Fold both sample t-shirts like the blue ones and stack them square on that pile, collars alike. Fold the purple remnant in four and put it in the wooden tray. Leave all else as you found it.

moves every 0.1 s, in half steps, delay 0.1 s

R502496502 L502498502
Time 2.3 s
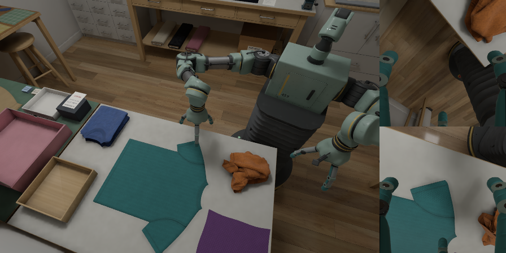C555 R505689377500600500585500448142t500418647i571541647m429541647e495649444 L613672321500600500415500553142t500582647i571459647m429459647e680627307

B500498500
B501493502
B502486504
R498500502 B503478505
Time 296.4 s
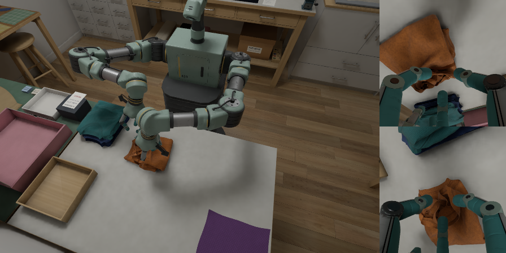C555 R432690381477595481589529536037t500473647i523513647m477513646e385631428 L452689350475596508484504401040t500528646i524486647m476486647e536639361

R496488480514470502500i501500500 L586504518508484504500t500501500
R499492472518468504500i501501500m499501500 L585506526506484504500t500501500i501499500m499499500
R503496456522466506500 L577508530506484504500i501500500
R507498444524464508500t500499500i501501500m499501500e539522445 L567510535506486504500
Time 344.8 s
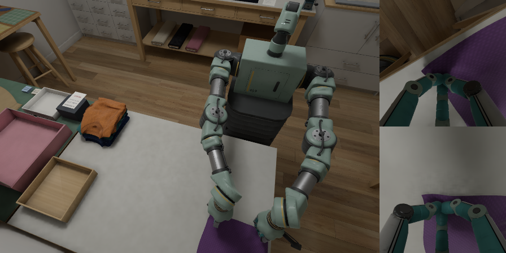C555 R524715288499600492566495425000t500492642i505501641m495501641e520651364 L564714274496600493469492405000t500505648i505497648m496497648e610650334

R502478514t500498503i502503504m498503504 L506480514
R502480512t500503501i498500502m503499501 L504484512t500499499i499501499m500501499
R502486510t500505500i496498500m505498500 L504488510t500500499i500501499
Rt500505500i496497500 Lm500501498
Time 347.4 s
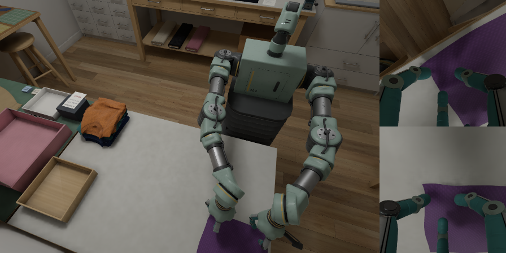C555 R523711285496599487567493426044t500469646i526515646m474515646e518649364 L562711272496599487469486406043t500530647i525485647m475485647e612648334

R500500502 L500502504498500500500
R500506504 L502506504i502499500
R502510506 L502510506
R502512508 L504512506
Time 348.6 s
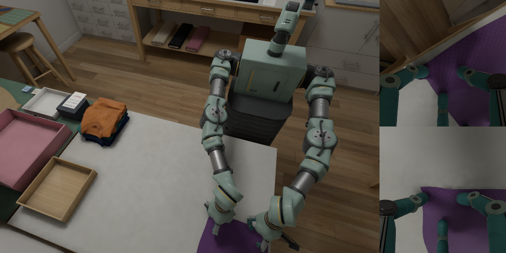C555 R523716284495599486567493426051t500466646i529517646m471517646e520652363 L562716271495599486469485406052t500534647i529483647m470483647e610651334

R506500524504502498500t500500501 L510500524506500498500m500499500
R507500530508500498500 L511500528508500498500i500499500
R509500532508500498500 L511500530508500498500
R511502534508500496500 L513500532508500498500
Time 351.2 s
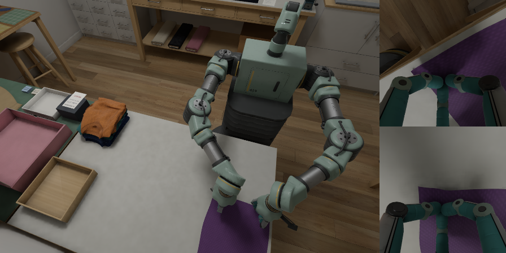C555 R529717303500600500566500425000t500490638i506502636m495501635e505647369 L568717290500600500469500405000t500510639i506498637m495498636e626647330

R504498502
Rt500497502i504502503m496503503 L498498504t500511506i512492508m487492508
R504500502500500498500t500489503i499500500m501500500 L498498504500500502500
Rt500469503i484491492m516491492 Lt500528504i491505497m510506496
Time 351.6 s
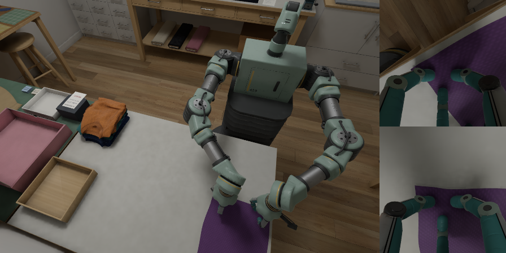C555 R530716303501600499566499425029t500478646i520511646m480511646e504647369 L567717290499600500469500405029t500523646i520489646m481489646e626647330

R504502502t500504494i453473475m547473475 L498500504t500526502i476514486m525514486
R502504504500500498500i458476478m542476478 L498502502t500490491i453527473m547527473
R502504502t500501500i501502506m499502506 L498504502502500500500t500472486i459524473m540523474
Rt500501504i510516503m490515503 L498500504502500502500t500474489i465516477m534515478
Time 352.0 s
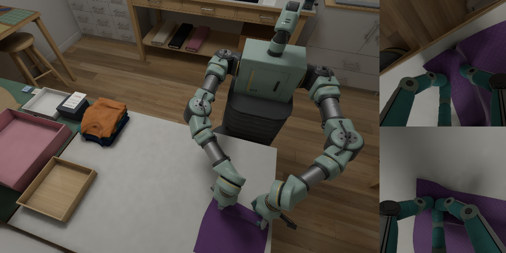C555 R531717303502600499566498425012t500478642i505491644m495492644e505647369 L567717290498600500468500405014t500529645i505506642m496506642e626647330

R504498502t500504504m491516502 L498496504t500505505i509483503m490482504
R504500502498500498500t500509501i506509501m495508501 L500496504500500502500t500499506i507483503m492482503
R506502502t500507500i497499499m503500499 L498498502t500498505i507485502
R504502502t500509495i480489490m519489490 L498498504500500502500t500491501i502495501m497495501
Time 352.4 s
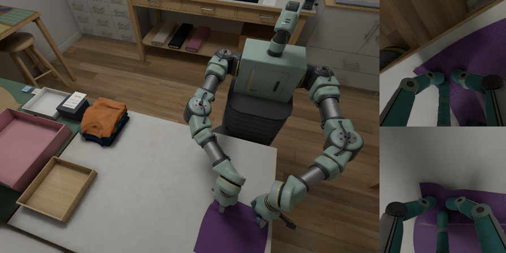C555 R531716302503600499566497425016t500481646i513507646m488507646e505647369 L566717291497600501468500405012t500523646i509497646m491496646e626648330

R504502502500500498500t500518489i468482478m531482478 L498500504t500496498i492503497m508504497
R504500502t500523485i467481470m533481471 L498500504502500502500t500486492i477513486m523514485
R504496502498500496500i469486472m531486473 Lt500478486i467519473m533519473
L498496504500500502500t500478486i468517471m532517471
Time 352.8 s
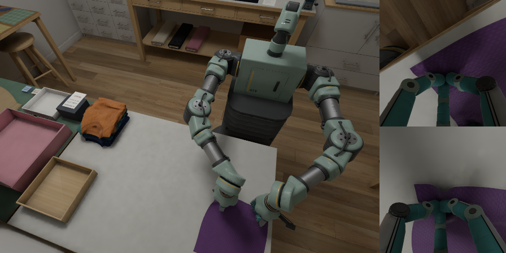C555 R532717302504600499566497425000t500488642i505498643m495498643e505648369 L566717291496600501468500405000t500512642i505500643m495500644e626648330

R502496502 L498496506500500502500t500481488i469514472
R504496502 Lt500504504i499497503m501496503
Rt500493505i501505504m499506504 L500498504500500502500
Rt500495505i499504504m501504504 Lt500503504m502497502
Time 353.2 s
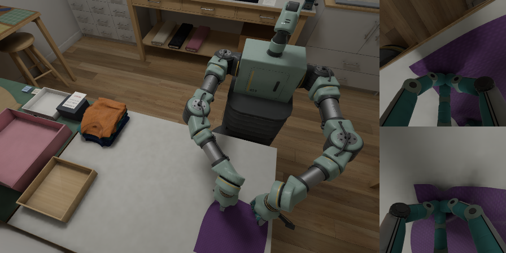C555 R532717302505600498566495425000t500488642i505498643m495498643e504648369 L565717291495600502468500405000t500513644i506500645m494500646e626648329

Rt500497504i498503503m502503503 Lt500498501i495500500m505500500
Rt500502502i495501501m505501501 Lt500496501m506501500
Rt500504501i494500500m506500500 Lt500495500i494501500m507501499
Rt500505500 Lt500495500
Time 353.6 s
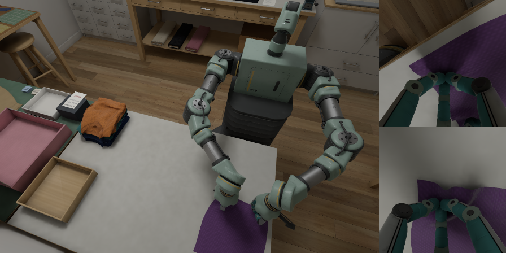C555 R532716302505600498566495425001t500486647i506500648m494500648e504648369 L565716291494600501468499405000t500513647i506499648m494499648e627648329

Rt500507499 Lt500493499m506501498
Rt500507499i494500498 Lt500493499
Rt500508499 Lt500492499
R500498502t500508499 L500498502500500500500t500491498
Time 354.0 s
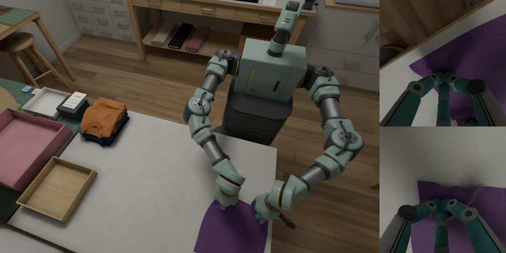C555 R532716302505600498566495425000t500489648i506501649m494501649e504647369 L565716291494600501468499405000t500510649i505499649m493499649e627648329

Rt500509498 Lt500490498
Rt500509496i491496495m509496495 Lt500483490i480510486m522511486
Rt500519489i476487483m523487483 Lt500473481i467518471m534519471
Rt500529480i464480467m535480468 L502500504t500466474i460523458m541523458
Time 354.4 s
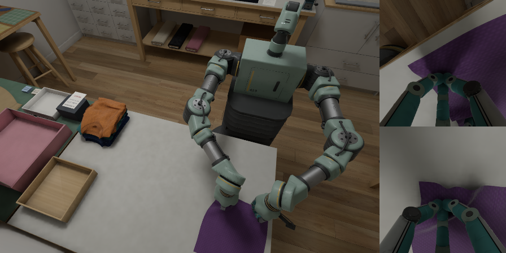C555 R532716302505600498566495425000t500492649i506503650m495503649e504647369 L565716291494600501468499405000t500507649i505497649m494497650e626648329

Rt500533475i459477458m540477459 Lt500467475
Li461523459
Rt500531476i460477459
Lt500468476
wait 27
R500500512 L504500510
R500502520 L504500520
R499502528 L507500528
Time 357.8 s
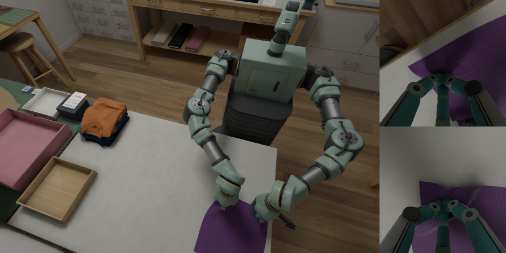C555 R532716302505600498566495425000t500495647i505503649m496503649e504647369 L565716291494600501468499405000t500506648i504497649m494498649e627648329

R499502532 L507500532
R497502536 L509500534
R499502540 L509500536
R499502544 L509500540
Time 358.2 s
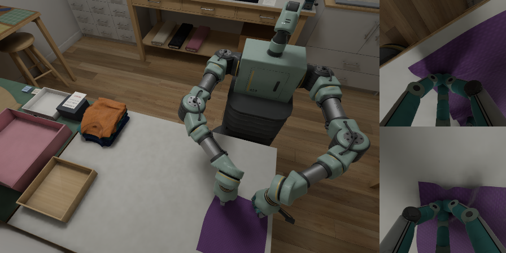C555 R532716307505600498566495425000t500495647i505503649m496503649e499646372 L566716296494600501468499405000t500506648i504497649m494498649e631647329

R499502546 L507502544
R499502548 L507502546
R499502550 L507502548
R501502550 L509502548
